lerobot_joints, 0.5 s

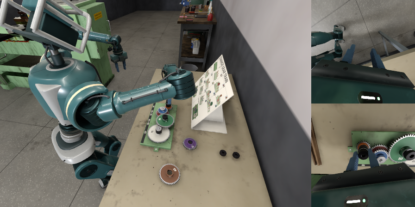R joints 108 35 -120 99 -78 69 95, 474 -165 82, 1 1 -100, -62 -79 -1, 29. L joints 119 61 -122 112 -79 80 -44, 419 292 132, 0 0 -100, 100 0 0, 46. Torso joints 392. Base. Camera -33 -674 687, 47 59 -66, 77 -64 -3
{"right_j1.pos": 108.2, "right_j2.pos": 35.4, "right_j3.pos": -119.5, "right_j4.pos": 98.7, "right_j5.pos": -77.5, "right_j6.pos": 69.1, "right_j7.pos": 95.2, "right_grip.pos": 26, "left_j1.pos": 119.3, "left_j2.pos": 61.0, "left_j3.pos": -121.6, "left_j4.pos": 111.8, "left_j5.pos": -79.1, "left_j6.pos": 79.9, "left_j7.pos": -44.2, "left_grip.pos": 42, "t1.pos": 392.3, "forward.pos": 0.0, "left.pos": 0.0, "turn_left.pos": 0.0}

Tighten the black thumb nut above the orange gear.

{"right_j1.pos": 108.5, "right_j2.pos": 35.4, "right_j3.pos": -120.0, "right_j4.pos": 98.7, "right_j5.pos": -77.2, "right_j6.pos": 68.9, "right_j7.pos": 105.2, "right_grip.pos": 0, "left_j1.pos": 119.3, "left_j2.pos": 61.0, "left_j3.pos": -121.6, "left_j4.pos": 111.9, "left_j5.pos": -79.1, "left_j6.pos": 79.9, "left_j7.pos": -44.1, "left_grip.pos": 42, "t1.pos": 392.3, "forward.pos": 0.0, "left.pos": 0.2, "turn_left.pos": 0.0}
